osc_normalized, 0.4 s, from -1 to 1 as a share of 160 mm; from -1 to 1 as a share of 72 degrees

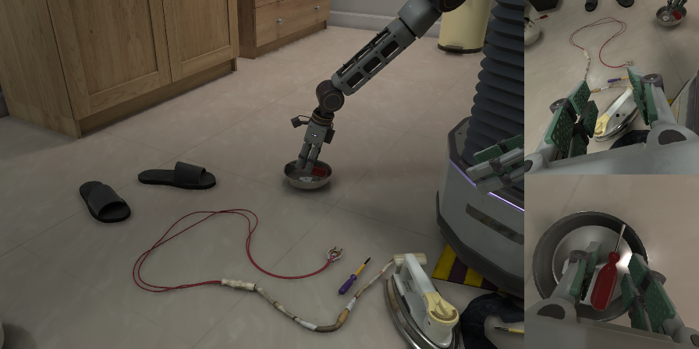R 336 -613 57, 18 -20 -96, -75 -66 0, 39. L 402 34 349, 38 -66 -64, -86 -50 0, 52. Camera 1084 489 756, -41 -77 -49, -88 48 -2

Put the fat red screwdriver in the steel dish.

[-0.014, 0.027, 0.313, 0.003, -0.002, 0.002, -0.42, 0.000, 0.000, 0.000, 0.000, 0.000, 0.000, 0.07]
